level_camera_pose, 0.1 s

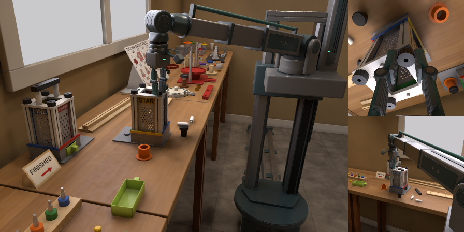R -49 287 968, 0 100 -1, -64 0 -77, 24. Base. Camera 508, 1 37 93, 100 -2 0
R488572492500600499436500423024 B500500500

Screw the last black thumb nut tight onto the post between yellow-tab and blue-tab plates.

R488572492500600500402500479018
